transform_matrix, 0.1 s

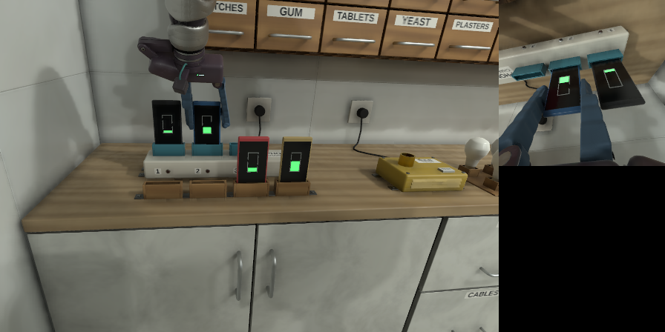R 819 -105 1017, 33 -34 -88, 72 70 0, 74. Camera 264 410 1206, 54 -75 -38, -80 -60 5
matrix: -0.615 0.716 0.329 0.819 0.629 0.698 -0.342 -0.105 -0.475 -0.003 -0.880 1.017; gripper: 0.074

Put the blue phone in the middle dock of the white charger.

matrix: -0.616 0.716 0.329 0.820 0.629 0.698 -0.342 -0.105 -0.474 -0.003 -0.880 1.016; gripper: 0.093
